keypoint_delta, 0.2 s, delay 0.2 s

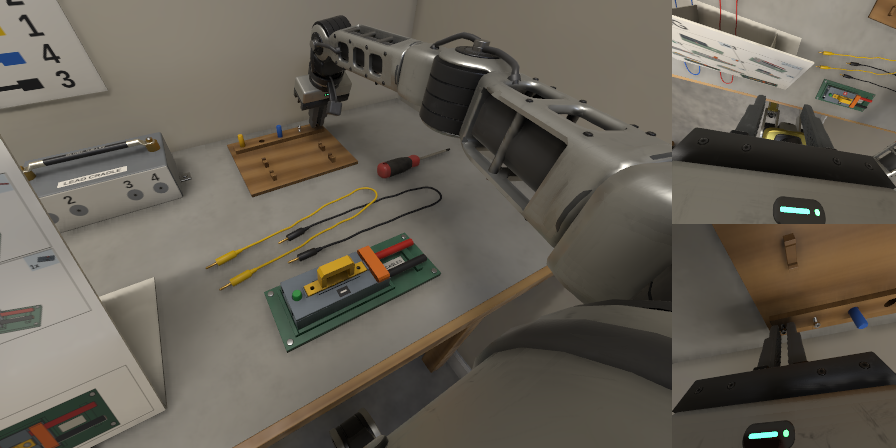R -47 337 656, -20 91 36, -88 0 -47, 10. L -261 32 132, 0 100 0, 86 0 51, 50. Base. Head -30 47. Camera 374, 0 73 68, 100 0 0

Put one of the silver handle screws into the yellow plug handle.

R500487500491500495509500505 B500500500 E500500
